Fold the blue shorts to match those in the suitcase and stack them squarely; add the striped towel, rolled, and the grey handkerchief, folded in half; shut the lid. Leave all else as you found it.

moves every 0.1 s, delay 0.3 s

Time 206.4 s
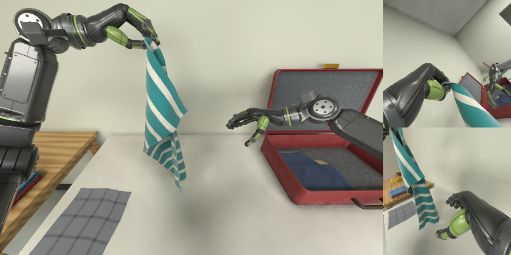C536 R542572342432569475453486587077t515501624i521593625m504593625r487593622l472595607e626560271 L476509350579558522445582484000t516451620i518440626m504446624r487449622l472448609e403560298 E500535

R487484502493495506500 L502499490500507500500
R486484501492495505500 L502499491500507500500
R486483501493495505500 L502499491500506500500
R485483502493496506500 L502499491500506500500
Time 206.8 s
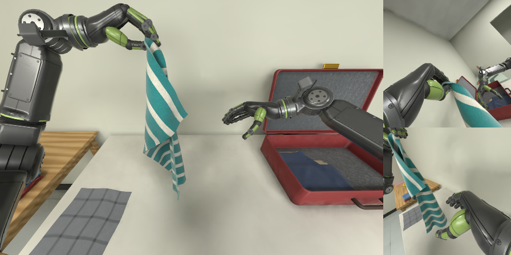C536 R538565342429560463448491585077t515501624i521593625m504593625r487593622l472595607e622560277 L477510347580558515443582489000t516451620i518440626m504446624r487449622l472448609e405560299 E500535

R484484502493496506500 L502499490500507500500e504500502
R483484502493495505500 L503499491500507500500e504499502
R482483502493495505500 L503499491500507500500
R482483502493495506500 L503499491500506500500
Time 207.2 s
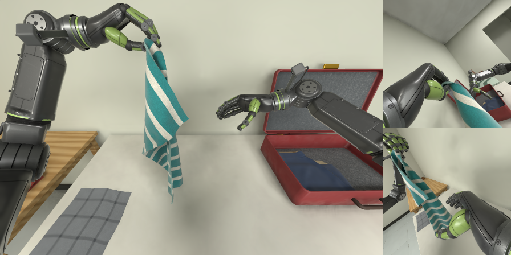C536 R531558343427549452443495582077t515501624i521593625m504593625r487593622l472595607e616560284 L479510343581558507443582495000t516451620i518440626m504446624r487449622l472448609e406560300 E500535

R486486501494496505500 L502499492500505500500
R490491500496498503500e489504509 L501499494500504500500
R495494499 L501499496
hold
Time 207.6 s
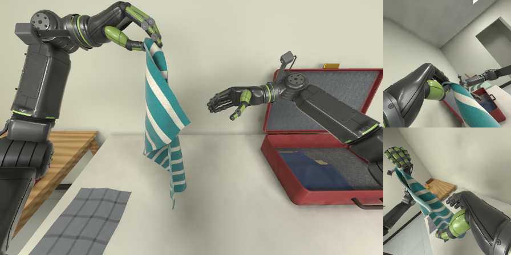C536 R524551344428539443437499578077t515501624i521593625m504593625r487593622l472595607e610559290 L480510340582558500442582500000t516451620i518440626m504446624r487449622l472448609e408560301 E500535

R500499498500500500500
hold
hold
hold
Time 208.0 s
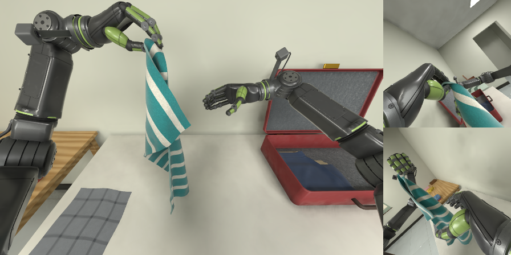C536 R522549344428535440436500577077t515501624i521593625m504593625r487593622l472595607e608560292 L480510339582558497442582502000t516451620i518440626m504446624r487449622l472448609e409560301 E500535

hold
hold
hold
hold
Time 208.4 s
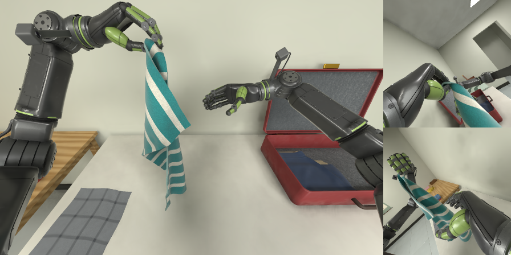C536 R522549344428534440436500577077t515501624i521593625m504593625r487593622l472595607e608560292 L480510339582558497442582502000t516451620i518440626m504446624r487449622l472448609e409560301 E500535

hold
hold
hold
hold
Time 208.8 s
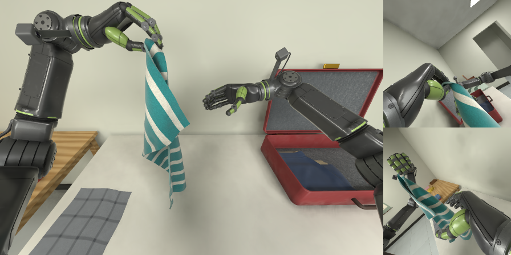C536 R522549344428534440436500577077t515501624i521593625m504593625r487593622l472595607e608560292 L480510339582558497442582502000t516451620i518440626m504446624r487449622l472448609e409560301 E500535

hold
hold
hold
hold
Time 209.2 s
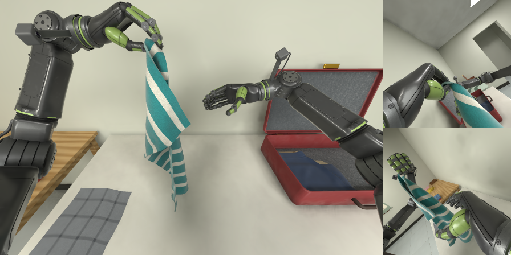C536 R522549344428534440436500577077t515501624i521593625m504593625r487593622l472595607e608560292 L480510339582558497442582502000t516451620i518440626m504446624r487449622l472448609e409560301 E500535

hold
hold
hold
hold
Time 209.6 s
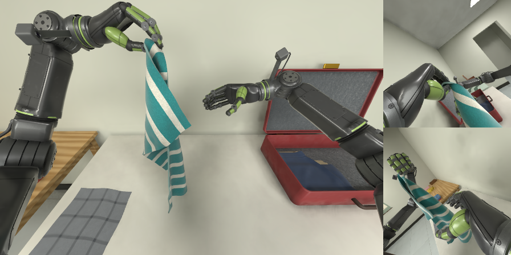C536 R522549344428534440436500577077t515501624i521593625m504593625r487593622l472595607e608560292 L480510339582558497442582502000t516451620i518440626m504446624r487449622l472448609e409560301 E500535

hold
hold
hold
hold
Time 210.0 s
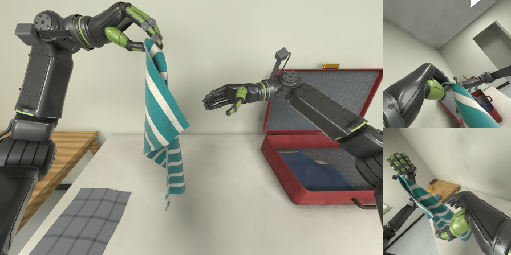C536 R522549344428534440436500577077t515501624i521593625m504593625r487593622l472595607e608560292 L480510339582558497442582502000t516451620i518440626m504446624r487449622l472448609e409560301 E500535

hold
hold
hold
hold
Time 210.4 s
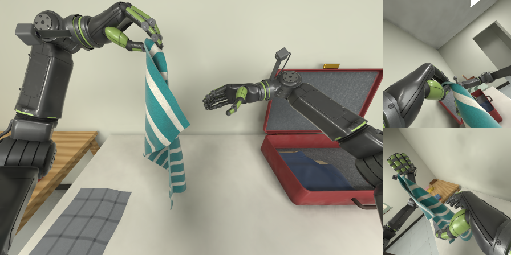C536 R522549344428534440436500577077t515501624i521593625m504593625r487593622l472595607e608560292 L480510339582558497442582502000t516451620i518440626m504446624r487449622l472448609e409560301 E500535

hold
hold
hold
hold
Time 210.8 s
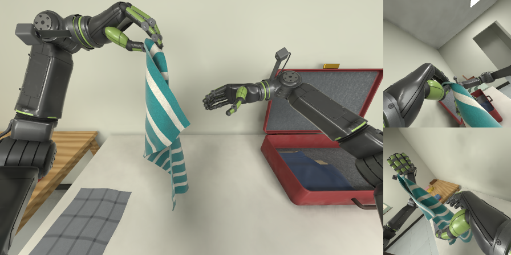C536 R522549344428534440436500577077t515501624i521593625m504593625r487593622l472595607e608560292 L480510339582558497442582502000t516451620i518440626m504446624r487449622l472448609e409560301 E500535

hold
hold
hold
hold
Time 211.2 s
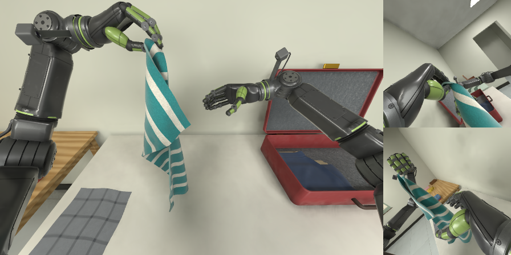C536 R522549344428534440436500577077t515501624i521593625m504593625r487593622l472595607e608560292 L480510339582558497442582502000t516451620i518440626m504446624r487449622l472448609e409560301 E500535

hold
hold
hold
hold
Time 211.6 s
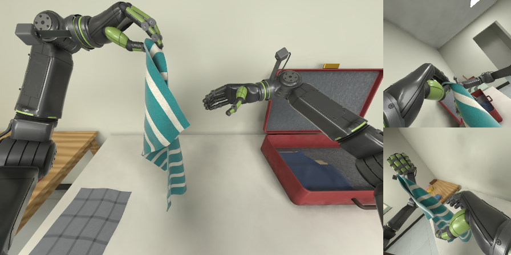C536 R522549344428534440436500577077t515501624i521593625m504593625r487593622l472595607e608560292 L480510339582558497442582502000t516451620i518440626m504446624r487449622l472448609e409560301 E500535

hold
hold
hold
hold
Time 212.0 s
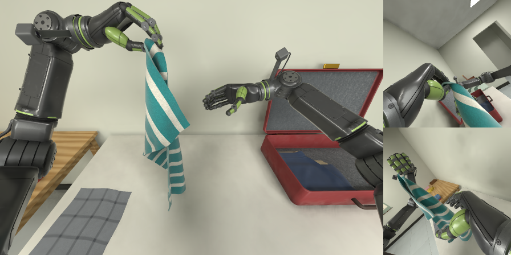C536 R522549344428534440436500577077t515501624i521593625m504593625r487593622l472595607e608560292 L480510339582558497442582502000t516451620i518440626m504446624r487449622l472448609e409560301 E500535

hold
hold
hold
hold
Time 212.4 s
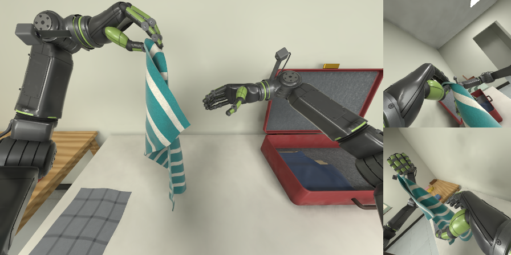C536 R522549344428534440436500577077t515501624i521593625m504593625r487593622l472595607e608560292 L480510339582558497442582502000t516451620i518440626m504446624r487449622l472448609e409560301 E500535

hold
hold
hold
hold
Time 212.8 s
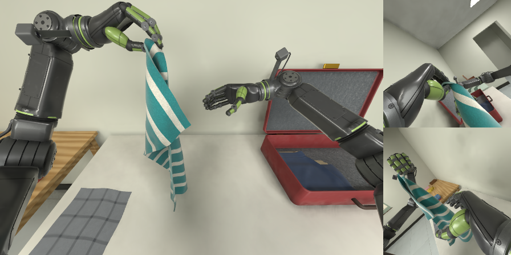C536 R522549344428534440436500577077t515501624i521593625m504593625r487593622l472595607e608560292 L480510339582558497442582502000t516451620i518440626m504446624r487449622l472448609e409560301 E500535

hold
hold
hold
hold
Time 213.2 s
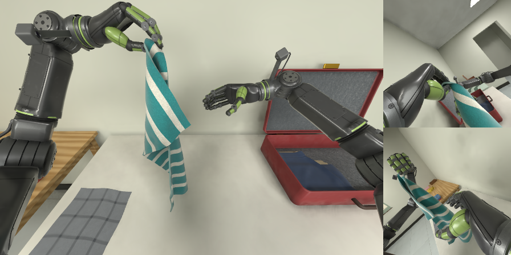C536 R522549344428534440436500577077t515501624i521593625m504593625r487593622l472595607e608560292 L480510339582558497442582502000t516451620i518440626m504446624r487449622l472448609e409560301 E500535

hold
hold
hold
R495499497499501500500t500501500r500499500l500499500
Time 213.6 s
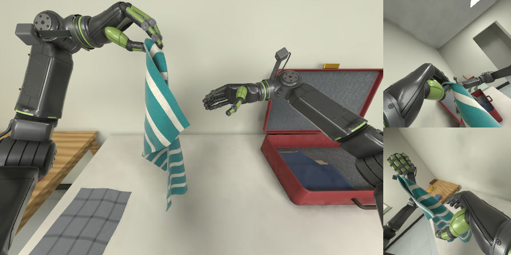C536 R522549344428534440436500577077t515501624i521593625m504593625r487593622l472595607e608560292 L480510339582558497442582502000t516451620i518440626m504446624r487449622l472448609e409560301 E500535

R490499495498503499500t501507500i500496500m500498500r500496500l500497501
R484500492497505498500t500504500m500496500
R480499489497507498500t500509500i500495500r500495500l500495502
R479499488497508498500t500502500i500496500m500496500
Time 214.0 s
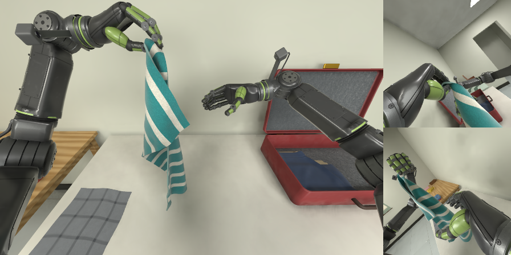C536 R520549343427534441437502578074t515503625i521592625m504592625r487592622l472593608e608560292 L480510339582558497442582502000t516451620i518440626m504446624r487449622l472448609e409560301 E500535

R479500488496507497500t500507500i500496500r500496500l500496501
R479501488496506498500t501519498i500490499m500494499
R479502488498505499500t500502500i500498500m500499500r500497500l500498500
R480503487t500507499i500494500m500494500
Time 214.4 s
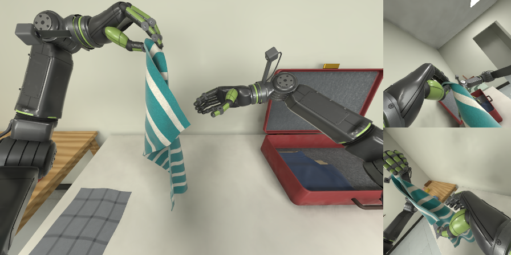C536 R512549340423534446445507583063t515509625i521587625m504588625r487587622l472589609e610559290 L480510339582558497442582502000t516451620i518440626m504446624r487449622l472448609e409560301 E500535

R480505487t499492500i500501500m500497500r500498500l500499500
R481507487m500498500l500499500e495495504
R483508487r500498500l500498500e495496504
R487506489
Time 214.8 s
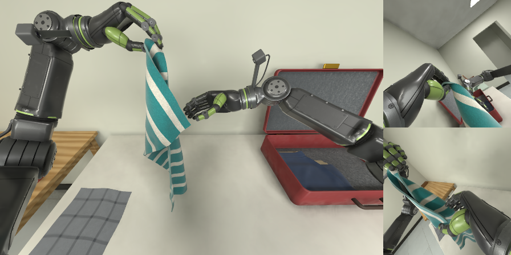C536 R502551335420534450450510586048t515518624i521579625m504582625r487584622l472586610e609557291 L480510339582558497442582502000t516451620i518440626m504446624r487449622l472448609e409560301 E500535

R491505491
R495502495
R499500497500500499500
R500499499
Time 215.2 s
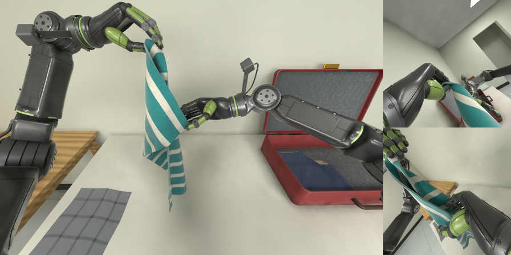C536 R496554331420533450450510586055t514512624i521582625m504582625r487582622l472584610e609556292 L480510339582558497442582502000t516451620i518440626m504446624r487449622l472448609e409560301 E500535

hold
hold
hold
hold
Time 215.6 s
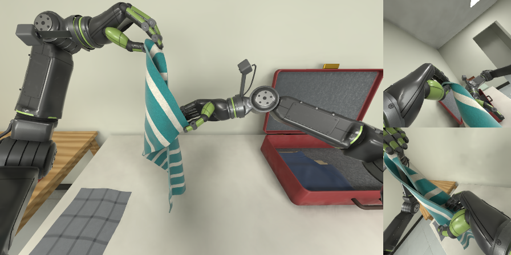C536 R495555330421534450450510586055t514512624i521582625m504582625r487582622l472584610e608555292 L480510339582558497442582502000t516451620i518440626m504446624r487449622l472448609e409560301 E500535

hold
hold
hold
hold
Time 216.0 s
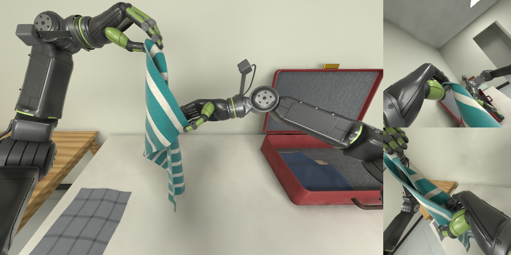C536 R495555330421534450450511586055t514512624i521582625m504582625r487582622l472584610e608555292 L480510339582558497442582502000t516451620i518440626m504446624r487449622l472448609e409560301 E500535

hold
hold
hold
hold
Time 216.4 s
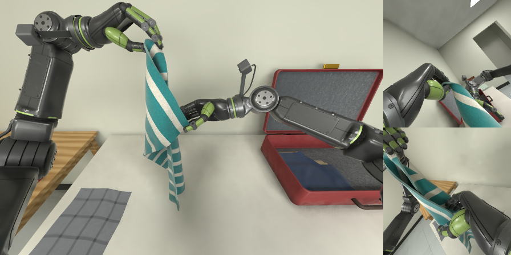C536 R495555330421534450450511586055t514512624i521582625m504582625r487582622l472584610e608555292 L480510339582558497442582502000t516451620i518440626m504446624r487449622l472448609e409560301 E500535

hold
hold
hold
hold
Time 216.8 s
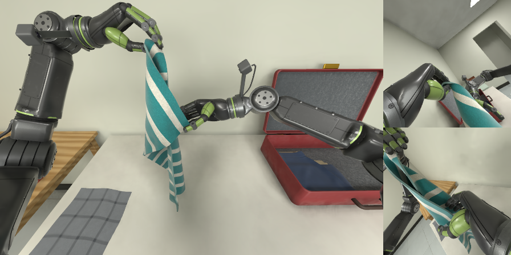C536 R495555330421534450450511586055t514512624i521582625m504582625r487582622l472584610e608555292 L480510339582558497442582502000t516451620i518440626m504446624r487449622l472448609e409560301 E500535

hold
hold
hold
hold
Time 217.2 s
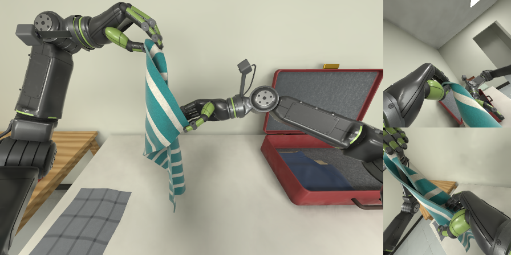C536 R495555330421534450450511586055t514512624i521582625m504582625r487582622l472584610e608555292 L480510339582558497442582502000t516451620i518440626m504446624r487449622l472448609e409560301 E500535

hold
hold
hold
hold
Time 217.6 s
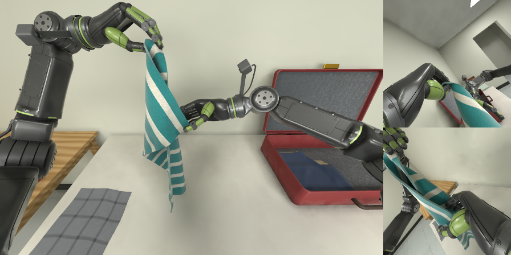C536 R495555330421534450450511586055t514512624i521582625m504582625r487582622l472584610e608555292 L480510339582558497442582502000t516451620i518440626m504446624r487449622l472448609e409560301 E500535

hold
Rt501504500i500498500m500499500r500495500l500495500
R501500499t501514499i500493500m500497500
Rt500505500i500495500m500495500r500495500
Rt500503500i500495500m500495500r500497500l500497500
Rt500499501m500495500
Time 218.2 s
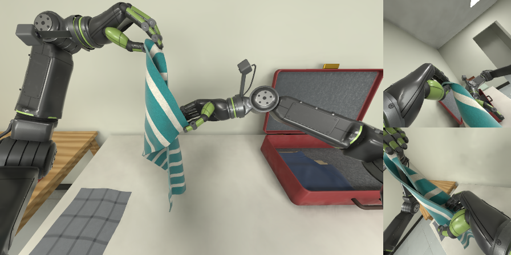C536 R495555330421534450450511586054t515513624i521581625m504582625r487580622l472582610e608555292 L480510339582558497442582502000t516451620i518440626m504446624r487449622l472448609e409560301 E500535

Rt500507500i500496500m500499500r500496500l500496500
Rt501519496i500491499m500496499r500499500l500499500
Rt500503499i500498500m500498500r500497500l500497500
Rt501509498i500494499m500494499
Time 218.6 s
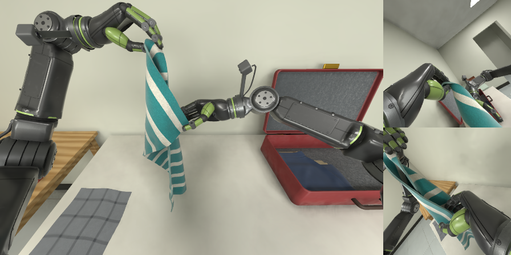C536 R495555330421534450450510586039t515520624i521574625m504575625r487575622l472577610e608555292 L480510339582558497442582502000t516451620i518440626m504446624r487449622l472448609e409560301 E500535

Rt499494502i500499501m500496501r500495500l501496500
Rm500496501l501496500
Rt500498501m500500501
Rt501509498i500495499m500498499
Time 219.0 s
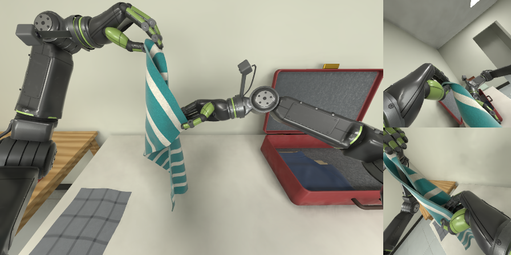C536 R495555330421534450450511586022t516532622i521567624m504571624r487571622l472573610e608555292 L480510339582558497442582502000t516451620i518440626m504446624r487449622l472448609e409560301 E500535

Rt500502501i500496500m500495500r500496500l500496500
Rt500504499i500496499m500497499
Rt499497501i501500500m500497500
Ri500501500m500499500
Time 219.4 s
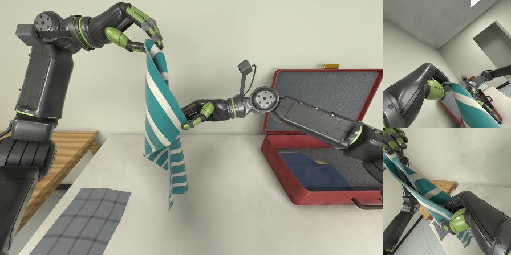C536 R495555330421534450450511586022t515530623i521566625m504569625r487568622l473570610e608555292 L480510339582558497442582502000t516451620i518440626m504446624r487449622l472448609e409560301 E500535

Rt500500501i500498501m500496501r500497500l500497500
Rt501506499i500497500m500499500
Rt500502500i500497500m500497500
Rt501509497i500495498m500497498r500494500l500494500
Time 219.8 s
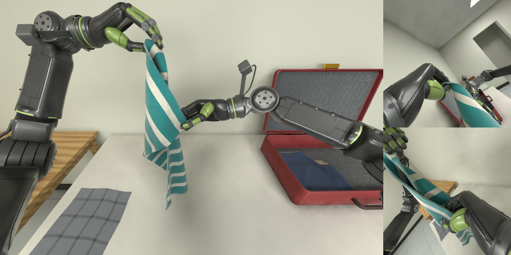C536 R495555330421534450450511586018t515531624i521564625m504564625r487564622l473566610e608555292 L480510339582558497442582502000t516451620i518440626m504446624r487449622l472448609e409560301 E500535

Rt499501501i500497500m500496500r500496500l500496500
Rt500506498i500496499m500499499r500496500l500496499
Rt502517494i499491497m500496499r500498500
Rt500502499i500499500m500499500r500497500l500497500
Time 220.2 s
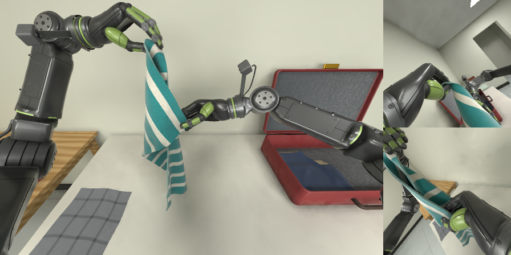C536 R495555330421534450450511586007t516538623i521558624m504560624r487559622l472561610e608555292 L480510339582558497442582502000t516451620i518440626m504446624r487449622l472448609e409560301 E500535

Rt501512496i500494498m500497499
Rt503523490i500487495m500494498
Rt503526487i499485494m500493497r500499500
Rt503527486i498484493m500493497r500499500l500499500
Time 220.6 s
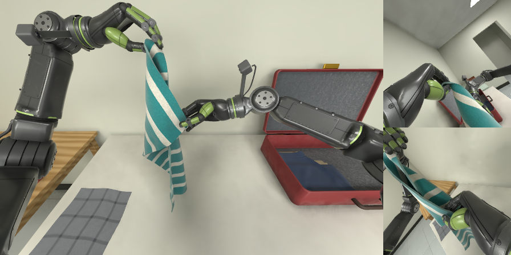C536 R495555330421534450450511586002t515540622i521557625m504558624r487555622l472557609e608555292 L480510339582558497442582502000t516451620i518440626m504446624r487449622l472448609e409560301 E500535

Rt503527485i498482493m501493497r500498500l500498500
Rt504527485m501493497
Rt504527485i501481492r500498500
Rt504528485m501492497l500499500
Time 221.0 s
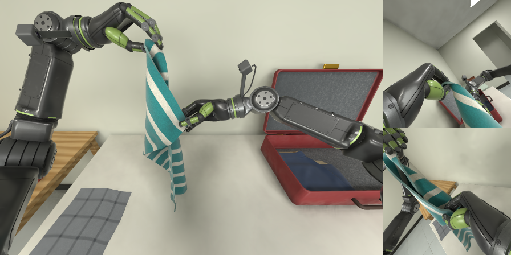C536 R495555330421534450450511586000t516543622i520557624m504555624r487554622l472556609e608555292 L480510339582558497442582502000t516451620i518440626m504446624r487449622l472448609e409560301 E500535

Rl500499500
Rr500499500l500499500
Rt502528484m500491496l500499500
hold
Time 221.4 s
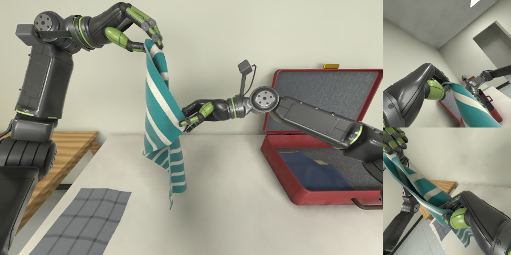C536 R495555330421534450450510586000t517544622i526555625m505555624r487552622l472554609e608555292 L480510339582558497442582502000t516451620i518440626m504446624r487449622l472448609e409560301 E500535

Rr500499500
hold
hold
hold
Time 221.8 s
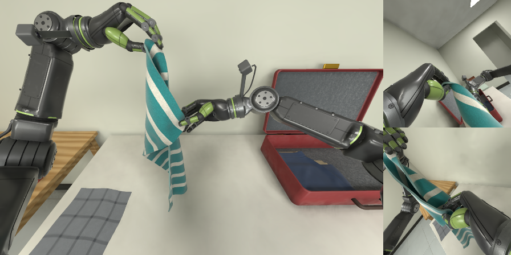C536 R495555330421534450450511586000t518544622i526555625m504554624r487551622l472553609e608555292 L480510339582558497442582502000t516451620i518440626m504446624r487449622l472448609e409560301 E500535

hold
hold
hold
hold
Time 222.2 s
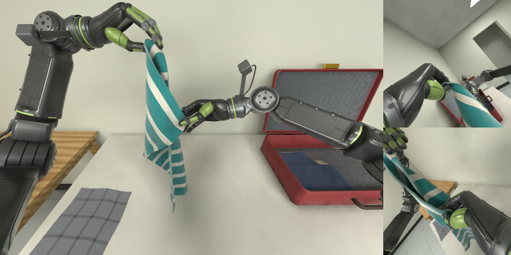C536 R495555330421534450450511586000t518544622i526555625m504554624r487550622l472553609e608555292 L480510339582558497442582502000t516451620i518440626m504446624r487449622l472448609e409560301 E500535

R503498499501501500500 L499499499500498500500
R505496500503501500500 L498500499500495500500
R508494500504501499500 L497501500499493501500
R511493501505502498500 L497501501499491501500
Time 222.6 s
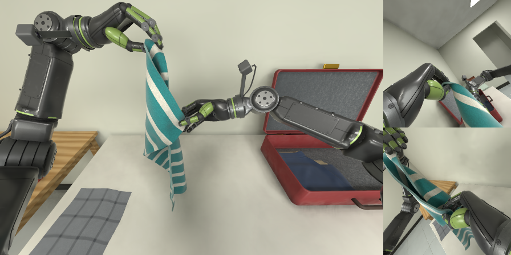C536 R495555330421534450450510586000t518544622i526555625m504554624r487550622l472553609e609555291 L480510339582558497442582502000t516451620i518440626m504446624r487449622l472448609e409560301 E500535

R512493501506502498500 L497500501499490501500
R512493501507502498500 L497501501499490501500
R511492502507502499500 L497501501499490501500
R511492503506502499500 L497501501498491500500
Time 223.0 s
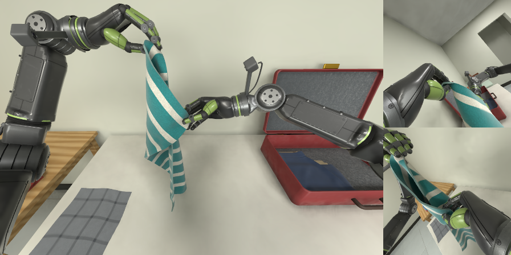C536 R499553331420539454453506588000t518544622i526555625m504554624r487550622l472553609e611554289 L479511340581559506442581494000t516451620i518440626m504446624r487449622l472448609e404561298 E500535

R511492503506502498500 L497501502498491500500
R511491503506502498500 L498501502499490501500
R510490503507503498500 L498501502499490501500
R510491503507503498500 L498500501499490501500
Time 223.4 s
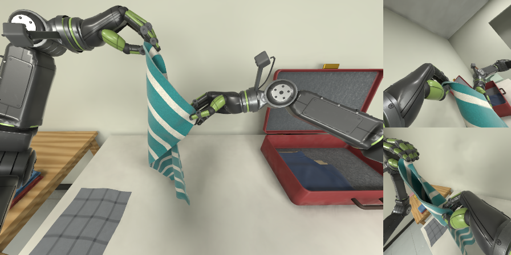C536 R504551333420545461455498589000t518544622i526555625m504554624r487550622l472553609e614553286 L478512342579559516443580483000t516451620i518440626m504446624r487449622l472448609e399562295 E500535

R510491503507503498500 L499500502498491501500
R511489504508504497500 L499501502498492500500e491495492
R511489505509504496500i493483493 L499501503498492500500
R510489505508504496500 L499501503498491500500m501507497
